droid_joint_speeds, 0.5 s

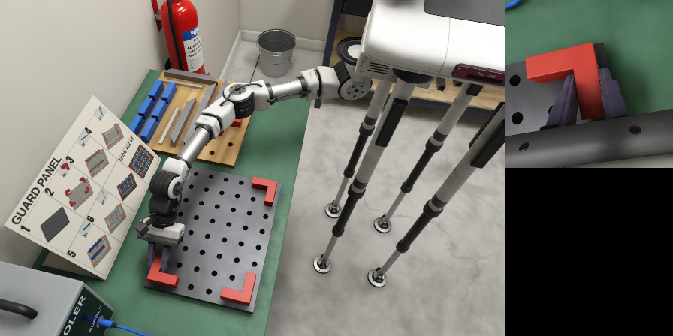R joints -24 87 -85 59 -86 51 -14, 624 680 44, -4 67 -74, 100 6 0, 25. Torso joints 618. Base. Camera 280 952 999, 16 -55 -82, -96 -29 0

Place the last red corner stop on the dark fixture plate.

[0.01, 0.01, 0.00, 0.01, 0.00, 0.01, 0.01, 0.67, 0.000, 0.000, 0.000, 0.000]
